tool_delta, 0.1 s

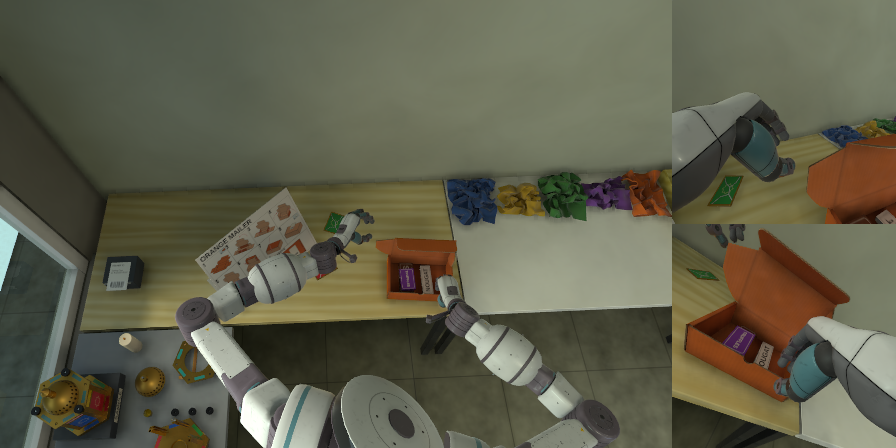R 361 1675 609, 0 98 19, 4 -19 98, 22, tips 21 37 153, 30 79 154, 6 79 155. L 99 1573 826, 63 72 29, -4 40 -91, 34, tips 21 -31 153, 30 -86 155, 5 -86 154. Base. Camera 2578, -1 88 47, 100 1 0

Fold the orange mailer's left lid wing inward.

R501501520500500499500t500500499i500499500m500500500 L508507514501499500501t500500500i500500500m500500500 B500500500
